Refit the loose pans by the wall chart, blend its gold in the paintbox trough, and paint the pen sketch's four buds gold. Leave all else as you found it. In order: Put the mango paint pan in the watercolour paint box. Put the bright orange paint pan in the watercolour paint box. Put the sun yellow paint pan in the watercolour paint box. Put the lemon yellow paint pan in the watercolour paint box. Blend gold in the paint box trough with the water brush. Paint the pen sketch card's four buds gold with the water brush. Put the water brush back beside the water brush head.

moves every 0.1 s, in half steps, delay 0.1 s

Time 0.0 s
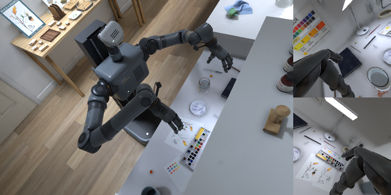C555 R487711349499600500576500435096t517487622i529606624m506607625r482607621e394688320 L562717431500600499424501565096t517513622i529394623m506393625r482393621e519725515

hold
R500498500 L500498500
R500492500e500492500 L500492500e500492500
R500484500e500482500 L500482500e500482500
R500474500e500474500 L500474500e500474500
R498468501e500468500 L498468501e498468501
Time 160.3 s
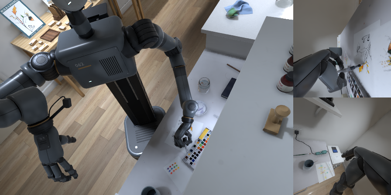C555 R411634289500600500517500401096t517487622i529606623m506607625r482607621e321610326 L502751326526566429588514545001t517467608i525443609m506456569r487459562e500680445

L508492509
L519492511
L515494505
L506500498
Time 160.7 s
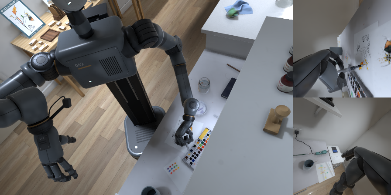C555 R411634289500600500517500401096t517487622i529606623m506607625r482607621e321610326 L504750327526566429588514545001t517467608i525443609m506456569r487459562e501679446

L500502496
hold
hold
hold
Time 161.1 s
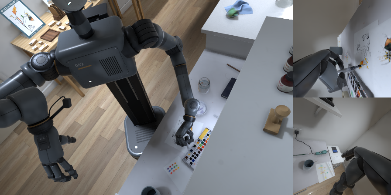C555 R411634289500600500517500401096t517487622i529606623m506607625r482607621e321610326 L504750327526566429588514545001t517467608i525443609m506456569r487459562e501679446

L500502500
L498504497
L498504494
L498504494
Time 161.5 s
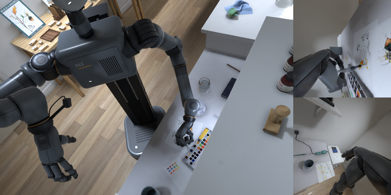C555 R411634289500600500517500401096t517487622i529606623m506607625r482607621e321610326 L504751326526566429588514545001t517467608i525443609m506456569r487459562e501680445

L500504496
L501502497
L501502497
hold
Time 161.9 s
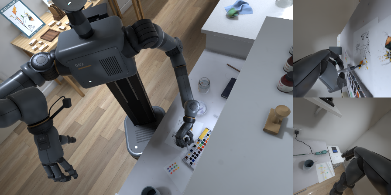C555 R411634289500600500517500401096t517487622i529606623m506607625r482607621e321610326 L504751325526566429588514545001t517467608i525443609m506456569r487459562e501680444

L500500500
hold
hold
L502500499
hold
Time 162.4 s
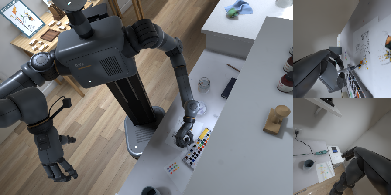C555 R411634289500600500517500401096t517487622i529606623m506607625r482607621e321610326 L504751325526566429588514545001t517467608i525443609m506456569r487459562e501681444

L504500500
hold
L502500499
L501500497
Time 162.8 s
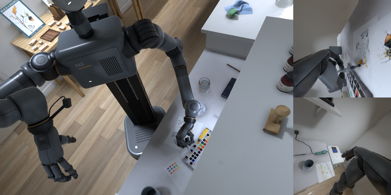C555 R411634289500600500517500401096t517487622i529606623m506607625r482607621e321610326 L505751325526566429588514545001t517467608i525443609m506456569r487459562e501681444

L502500499
L503500501
hold
hold
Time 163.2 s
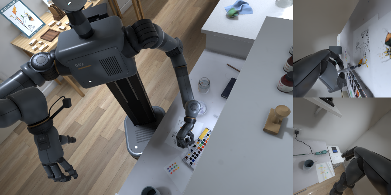C555 R411634289500600500517500401096t517487622i529606623m506607625r482607621e321610326 L505751325526566429588514545001t517467608i525443609m506456569r487459562e502681443

hold
L500498500
L499496503
L499494506
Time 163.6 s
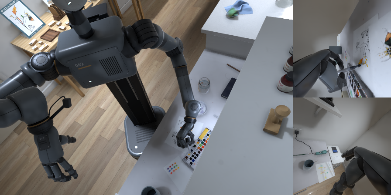C555 R411634289500600500517500401096t517487622i529606623m506607625r482607621e321610326 L505751325526566429588514545001t517467608i525443609m506456569r487459562e502680444

L498490504
L498486501
L499484498
L500484500
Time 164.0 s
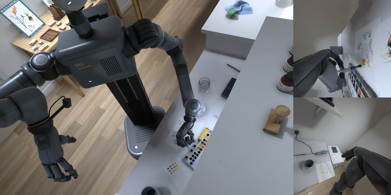C555 R411634289500600500517500401096t517487622i529606623m506607625r482607621e321610326 L505748325526566429588514545001t517467608i525443609m506456569r487459562e503679445

L500488500
hold
hold
hold
L502488506501496502500
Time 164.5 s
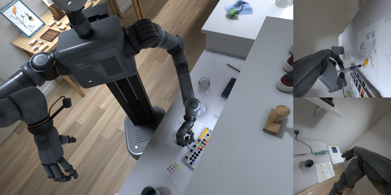C555 R411634289500600500517500401096t517487622i529606623m506607625r482607621e321610326 L505747325526566429588514545001t517467608i525443609m506456569r487459562e504678445

L503476512502490503500
L508476523503480505500
L512486533506470506500
L512492537506464506500
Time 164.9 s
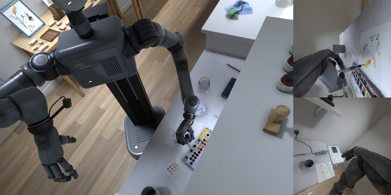C555 R411634289500600500517501401096t517487622i529606623m506607625r482607621e321610326 L507743329532568434582515555001t517467608i525443609m506456569r487459562e502674452

L512494537506464506500
L515494538507464507500
L516494540507464507500
L516494540507462507500
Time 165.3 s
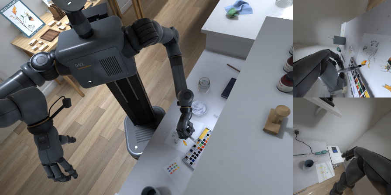C555 R411634289500600500517500401096t517487622i529606623m506607625r482607621e321610326 L510742338544573448563516576001t517467608i525443609m506456569r487459562e496671459

L515494538506462506500
L515494538506464506500
L515494538507464507500e489482519
L516494537507464507500e495482518
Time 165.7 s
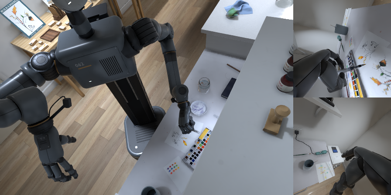C555 R411634289500600500517500401096t517487622i529606623m506607625r482607621e321610326 L514741347552578465539514591001t517467608i525443609m506456569r487459562e491667464

L516494537509464506500e486486516
L516494537509464506500e480490513
L516494540507462507500e477492512
L516494540506462506500
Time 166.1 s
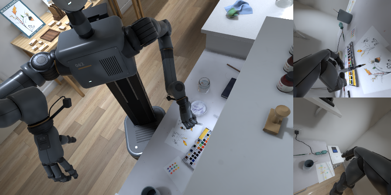C555 R411634289500600500517500401096t517487622i529606623m506607625r482607621e321610326 L518740356554582484513510599001t517467608i525443609m506456569r487459562e487665467

L516494537508464505500
L518494536509464506500
L519496538507464507500
L519494538507464507500
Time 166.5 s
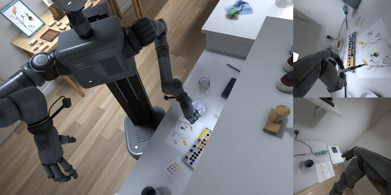C555 R411634289500600500517500401096t517487622i529606623m506607625r482607621e322610326 L521739365552586503485505599001t517467608i525443609m506456569r487459562e481664469

L518494539509464506500
L518494539509464506500
L519494538509462506500
L521494536507462507500
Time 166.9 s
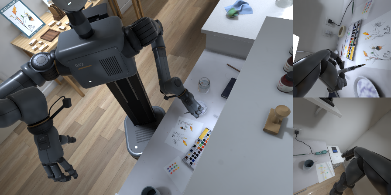C555 R411634289500600500517500401096t517487622i529606623m506607625r482607621e322610326 L525738374543588521459498591001t517467608i525443609m506456569r487459562e476666468

L519496538506464506500
L520494539508464505500e484512489
L522494538509464506500
L522494538507464507500e499514487
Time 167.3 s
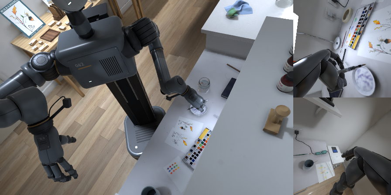C555 R411634289500600500517500401096t517487622i529606623m506607625r482607621e322610326 L529737383531588536436492576001t517467608i525443609m506456569r487459562e472668466

L522494538507464507500e505512490
L526492540505464504500e510506494
L525492539503466501500e501504494
L513496525502478499500e495504496
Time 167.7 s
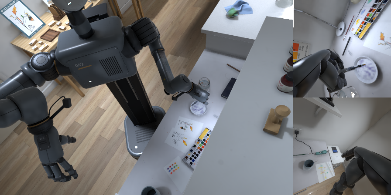C555 R411634289500600500517500401096t517487622i529606623m506607625r482607621e321610326 L534735392516588545418486556001t517467608i525443609m506456569r487459562e472670465

hold
L500500500
hold
hold
